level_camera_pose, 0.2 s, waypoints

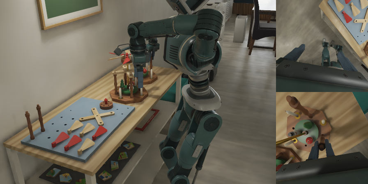R 84 693 2088, -10 99 13, 77 0 63, 20. L -9 455 1095, 0 100 0, -13 0 99, 110. Base. Camera 1613, -1 42 91, 100 3 0
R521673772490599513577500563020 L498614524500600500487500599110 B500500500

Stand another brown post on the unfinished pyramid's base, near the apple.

R521674772490599513577500563033
